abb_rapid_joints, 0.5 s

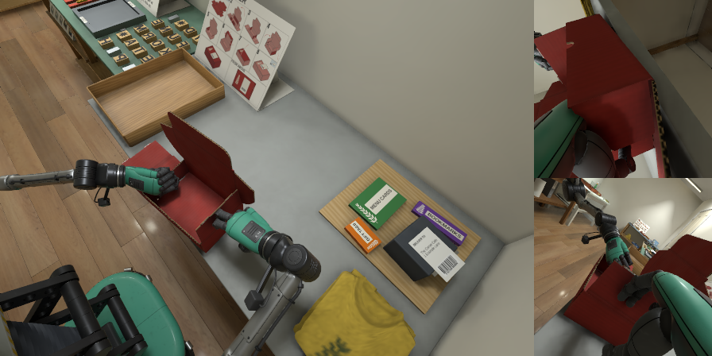R joints 52 30 -24 72 101 -96 -77, 524 -145 105, -6 40 -91, -17 90 41, 60, tips 15 9 125, 24 84 125, 6 84 125, -10 40 66, -21 39 60. L joints 5 38 -25 122 17 -29 -57, 521 127 43, 90 15 -41, -17 99 -1, 0, tips 19 -36 107, 19 -50 108, 6 -45 62, -10 -43 56, -22 -42 51. Torso joints 228. Base. Camera 422 -355 734, 37 37 -85, 76 -65 4
T_ROB_R: MoveAbsJ [51.6,30.1,-23.8,72.5,100.9,-96.5,-76.8], vmax, fine, tool0;
T_ROB_R: g_MoveTo 59.8;
T_ROB_R: Set_thumb [15.2,9.2,124.6];
T_ROB_R: Set_index [23.7,84.2,125.5];
T_ROB_R: Set_middle [6.0,83.9,125.2];
T_ROB_R: Set_ring [-9.8,40.3,66.5];
T_ROB_R: Set_little [-21.4,39.1,59.9];
T_ROB_L: MoveAbsJ [5.5,38.2,-25.0,122.3,16.6,-29.2,-57.4], vmax, fine, tool0;
T_ROB_L: g_MoveTo 0.0;
T_ROB_L: Set_thumb [18.6,-36.2,107.0];
T_ROB_L: Set_index [19.5,-49.7,108.0];
T_ROB_L: Set_middle [6.4,-44.9,62.4];
T_ROB_L: Set_ring [-10.4,-43.2,55.5];
T_ROB_L: Set_little [-22.1,-42.0,50.8];
Set_torso [227.8];
Set_base [0.0,0.0,0.0];

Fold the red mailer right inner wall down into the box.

T_ROB_R: MoveAbsJ [48.2,25.0,-26.7,76.6,97.4,-90.1,-73.9], vmax, fine, tool0;
T_ROB_R: g_MoveTo 60.6;
T_ROB_R: Set_thumb [15.4,9.7,124.6];
T_ROB_R: Set_index [23.6,84.4,125.6];
T_ROB_R: Set_middle [7.0,84.9,125.2];
T_ROB_R: Set_ring [-9.8,40.2,66.6];
T_ROB_R: Set_little [-20.9,38.4,59.4];
T_ROB_L: MoveAbsJ [5.2,37.9,-25.1,121.7,16.1,-28.5,-57.7], vmax, fine, tool0;
T_ROB_L: g_MoveTo 0.6;
T_ROB_L: Set_thumb [23.1,-56.5,94.1];
T_ROB_L: Set_index [24.4,-29.9,88.6];
T_ROB_L: Set_middle [6.4,-45.0,62.4];
T_ROB_L: Set_ring [-10.2,-42.7,55.6];
T_ROB_L: Set_little [-21.4,-41.0,51.6];
Set_base [0.0,0.1,0.0];
